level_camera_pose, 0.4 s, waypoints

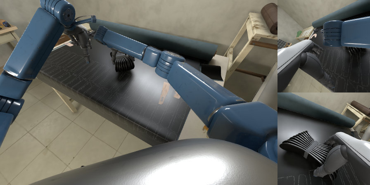R -135 513 807, -8 99 15, 87 0 50, 122, tips 22 -5 177, 30 138 178, 6 138 178, -18 139 173, -40 141 149. L -306 352 631, 0 100 0, 26 0 -97, 136, tips 21 15 175, 30 -148 177, 6 -149 178, -18 -150 173, -40 -147 146. Camera 588, 0 75 66, 100 0 0
R466628452492599515587500550122t500500500i500500500m500500500r500500500l500500500 L423588408500600500526500403136t500500500i500500500m500500500r500500500l500500500

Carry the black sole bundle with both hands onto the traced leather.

R467633451492599515587499549114t499500500i500493500m500492500r500492500l500499500 L424588408500600500526500403136
